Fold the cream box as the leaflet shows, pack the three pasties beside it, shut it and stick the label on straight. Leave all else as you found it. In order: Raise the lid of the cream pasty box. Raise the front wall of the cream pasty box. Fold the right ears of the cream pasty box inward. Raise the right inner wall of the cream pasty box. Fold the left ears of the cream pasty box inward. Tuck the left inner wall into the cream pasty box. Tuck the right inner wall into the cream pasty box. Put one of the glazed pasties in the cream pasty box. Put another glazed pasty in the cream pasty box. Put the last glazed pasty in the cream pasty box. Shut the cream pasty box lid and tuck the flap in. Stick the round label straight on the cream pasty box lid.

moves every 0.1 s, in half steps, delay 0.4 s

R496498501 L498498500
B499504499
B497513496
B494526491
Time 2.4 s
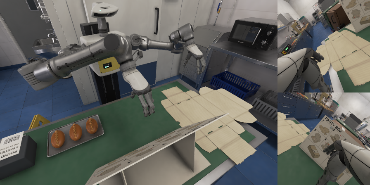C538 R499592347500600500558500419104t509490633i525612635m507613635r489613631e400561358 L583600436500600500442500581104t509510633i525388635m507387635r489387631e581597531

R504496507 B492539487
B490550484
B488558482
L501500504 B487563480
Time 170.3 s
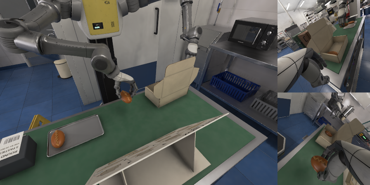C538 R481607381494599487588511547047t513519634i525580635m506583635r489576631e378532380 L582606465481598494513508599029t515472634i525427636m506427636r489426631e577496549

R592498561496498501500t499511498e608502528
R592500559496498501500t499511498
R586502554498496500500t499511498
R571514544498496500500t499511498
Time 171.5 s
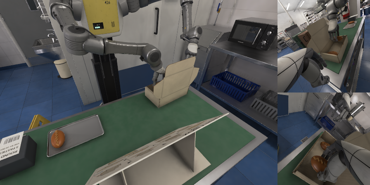C538 R528618409489598484584518551047t513519634i525580635m506583635r489576631e428542396 L582606465481598494514508599029t515472634i525427636m506427636r489426631e577496549

R496514499t499511498
Rt499511498
Rt499512499
Rt499512499
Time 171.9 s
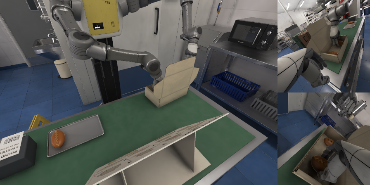C538 R528629408489598484584518551047t513519634i525580635m506583635r489576631e430548399 L582606465481598494514508599029t515472634i525427636m506427636r489426631e577496549

Rt499506500i500497500m500498500
R496500501t500500499i500501500m500500501
Rt500500499m500501500r500501500
Rt500500499i500501500
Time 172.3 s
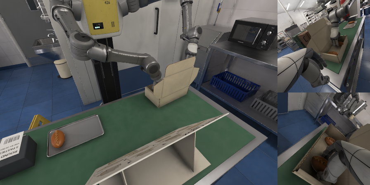C538 R528631408490598484584517551047t513519634i525580635m506583635r489576631e430549399 L582606465481598494513508599029t515472634i525427636m506427636r489426631e577496549

Rt500499500i500501500m500501499r500502500
Ri500502500m500502500r500502500
Rt499497500i500503500m500503500r500503500
Rr500503500
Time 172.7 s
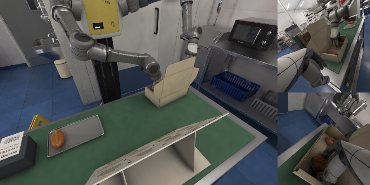C538 R528631408490598483584517551049t513517634i525581635m506583636r489576631e430549399 L582606465481598494514508599029t515472634i525427636m506427636r489426631e577496549

Ri500502500m500501500
Ri500502500r500502500
hold
hold
hold
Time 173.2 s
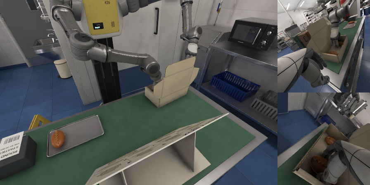C538 R528631408490598483584517551054t513515633i525584635m506586635r489580631e430549399 L582606465481598494514508599029t515472634i525427636m506427636r489426631e577496549

hold
hold
Rt500500501
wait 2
R494460501t500497500i500504500m500503500r500506500
R495422503t499496499i500505500m500504500r500510500
R492402502m500504500
R486408502t500497500
R470422489503500497500t500499500e474454470
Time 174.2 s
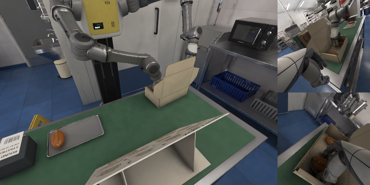C538 R528631408490598484584518551056t513515634i525586635m506587635r489582631e430549399 L582606465481598494514508599029t515472634i525427636m506427636r489426631e577496549

R450442474505500495500
R425464455508498490500
R408482445509498487500
R395492438509498487500
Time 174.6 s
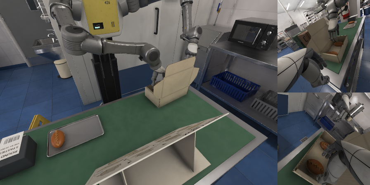C538 R526612408490598483585517551064t512510634i525591635m507591635r489591631e426540394 L582606465481598494514508599029t515472634i525427636m506427636r489426631e577496549

R396496440510498489500
R396498440508498492500e394498482
R398500441507500494500e402494488
R396504442503498497500e407490493
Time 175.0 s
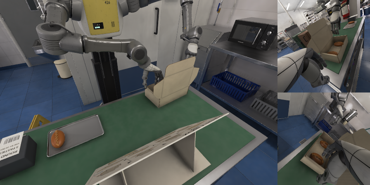C538 R512606399498599487585508552064t512510634i525591635m507591635r489591631e409536385 L582606465481598494514508599029t515472634i525427636m506427636r489426631e577496549

R396506442
R396506440
R396508442500498502500
R397506444
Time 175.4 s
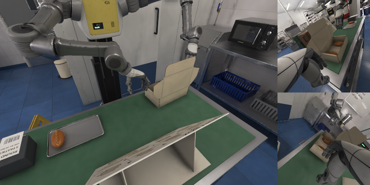C538 R491606387504600492585501553064t512510634i525591635m507591635r489591631e386536381 L582606465481598494513508599029t515472634i525427636m506427636r489426631e577496549

R397506444500498500500e433492511
R397506444502498500500e439490511
R397506444e445490512
R399508443500498502500
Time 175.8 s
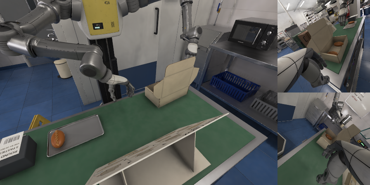C538 R471607375505600492584500555064t512510634i525591635m507591635r489591631e368534381 L582606465481598494514508599029t515472634i525427636m506427636r489426631e577496549

R399506443
R398506441500498502500
R399506443500498500500
R399506443500498500500e470494512
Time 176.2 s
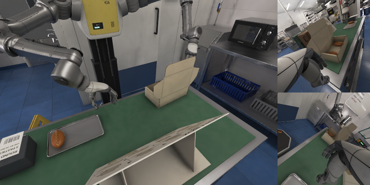C538 R450609363505600493583500556064t512510634i525591635m507591635r489591631e354532384 L582606465481598494514508599029t515472634i525427636m506427636r489426631e577496549

R397506444500498502500e479494507
R399504443500498502500e487498505
R399506443500498502500e493506504
R399506445e497506503
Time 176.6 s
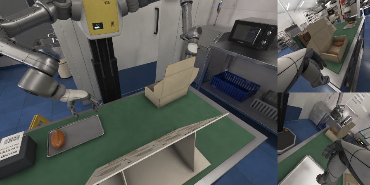C538 R430610351506600493582500557064t512510634i525591635m507591635r489591631e344532388 L582606465481598494514508599029t515472634i525427636m506427636r489426631e577496549

R406506448498498500500e502506500
R438502468e505506497
R477502489500498502500
R498498500
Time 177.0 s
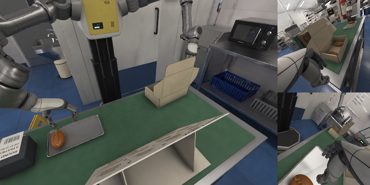C538 R409611339506600493581500558064t512510634i525591635m507591635r489591631e339531390 L582606465481598494514508599029t515472634i525427636m506427636r489426631e577496549

hold
R499502502498502500500
R491524498498512500500
R484544496500520500500
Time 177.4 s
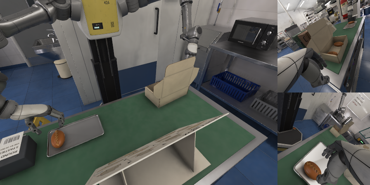C538 R399612333506600493580499559064t512510634i525591635m507591635r489591631e338532390 L582606465482598494514508599029t515472634i525427636m506427636r489426631e577496549

R484552496500520500500
R489548497500514500500
R494542500
R497538503
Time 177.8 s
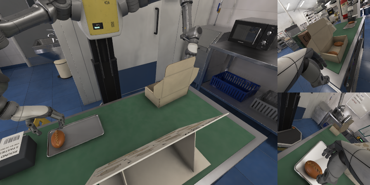C538 R398615333505600492583500555064t512510634i525591635m507591635r489591631e338532390 L582606465481598494514508599029t515472634i525427636m506427636r489426631e577496549

R499536504498502500500
R499532502
R499520502
Re511504495
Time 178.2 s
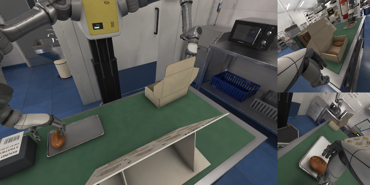C538 R396625332504600493588500548064t512510634i525591635m507591635r489591631e339538391 L582606465481598494514508599029t515472634i525427636m506427636r489426631e577496549

hold
R498498500
hold
hold
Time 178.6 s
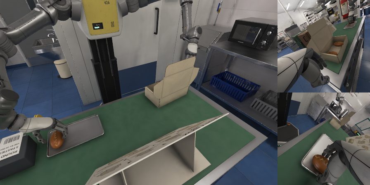C538 R396631332504600492588500547065t512510634i525591635m507591635r489591631e341542392 L582606465481598494514508599029t515472634i525427636m506427636r489426631e577496549

R500498502
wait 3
Rt501504500i500496500m500497500r500496500
Rt501506500i500495500m500495500r500495500
Ri500495500r500495500
Rt501504500i500495500m500495500r500495500
Rt501504500i500495500m500495500r500495500
Ri500495500m500495500r500495500
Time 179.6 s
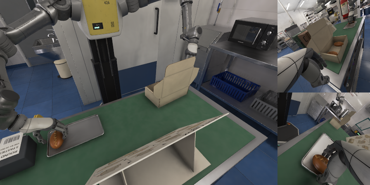C538 R396631332504600492588501547063t512511634i525590635m507591635r489591631e341542391 L582606465481598494514508599029t515472634i525427636m506427636r489426631e577497549

Rt501503500i500495500m500495500r500495500
Rt500502500i500499500m499500500r500496500
Rt500507500i500498500m500500499
R499500502t501511499i499496499m500499499
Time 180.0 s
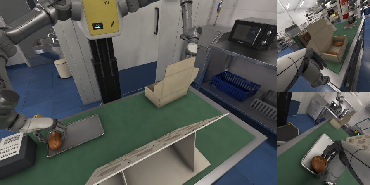C538 R396631332504600492588501547051t513517634i525583635m506584635r489584631e341542391 L582606465481598494514508599029t515472634i525427636m506427636r489426631e577497549

Rt501511498m500497499
Rt501511499i499493499m500495500r500499500
Rt500510499r500498500
Rt500510499
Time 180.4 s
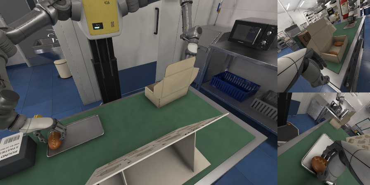C538 R396631332504600492588501547048t513518634i525582635m506583635r489578631e341542391 L582606465481598494514508599029t515472634i525427636m506427636r489426631e577497549

Rt500511498
R501474504t500511498
R503432505t500511498
R513402509t499508499i500495499m500495499r500498500e476442496
R520398515t500504500i500496500m500496500r500496500
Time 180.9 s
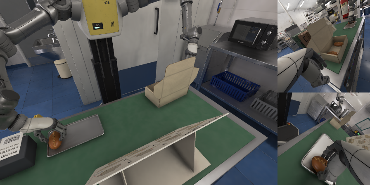C538 R397631332504600492588501547046t514520634i525581635m506582635r489576631e341542391 L582606465481598494514508599029t515472634i525427636m506427636r489426631e577497549

R533418525t499495502i501502501m500500501r500500501
R528454520t499497502i501500501m500498501r500498500
Rt500500501i500497500m500496500r500495500
Rt501504500i500496500m500494500
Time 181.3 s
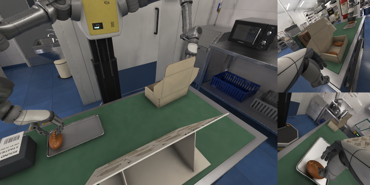C538 R398618333503600491588501547030t515530632i524574634m506577635r489575631e336535392 L582606465481598494514508599029t515472634i525427636m506427636r489426631e577496549

Rt501505500i500496500m500495500r500495500
Rt501504500i500496500m500495500r500495500
Rt501504500i500496500m500495500r500495500
Rt501504500i500496500m500495500r500495500
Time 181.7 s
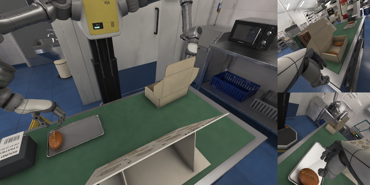C538 R403609336503600492588501547029t515528634i525572635m506574635r489571631e334528392 L582606465481598494514508599029t515472634i525427636m506427636r489426631e577496549

Rt501504500i500496500m500495500r500495500
Rt501504500i500496500m500495500r500495500
Rt501504500i500496500m500495500r500495500
Rt501504500i500496500m500495500r500495500
